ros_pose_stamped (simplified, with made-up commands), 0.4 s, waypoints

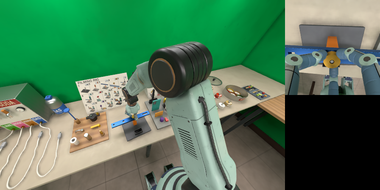R 430 122 907, -1 -1 -100, -38 -93 1, 23, tips 0 -19 145, 17 7 145, -17 13 146. Base. Head -19 46. Camera 50 184 1520, 66 -23 -72, -32 -95 0
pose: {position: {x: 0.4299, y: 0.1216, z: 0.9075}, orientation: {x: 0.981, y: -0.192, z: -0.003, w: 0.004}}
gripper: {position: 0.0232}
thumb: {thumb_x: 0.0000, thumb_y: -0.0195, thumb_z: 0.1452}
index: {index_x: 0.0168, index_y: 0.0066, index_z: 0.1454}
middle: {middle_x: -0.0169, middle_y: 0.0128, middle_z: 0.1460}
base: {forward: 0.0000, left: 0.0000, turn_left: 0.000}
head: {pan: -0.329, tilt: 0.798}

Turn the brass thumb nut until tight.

pose: {position: {x: 0.4286, y: 0.1219, z: 0.9090}, orientation: {x: 0.980, y: -0.198, z: -0.002, w: 0.004}}
gripper: {position: 0.0322}
thumb: {thumb_x: 0.0000, thumb_y: -0.0246, thumb_z: 0.1457}
index: {index_x: 0.0212, index_y: 0.0086, index_z: 0.1458}
middle: {middle_x: -0.0205, middle_y: 0.0157, middle_z: 0.1465}
base: {forward: 0.0000, left: 0.0001, turn_left: 0.000}
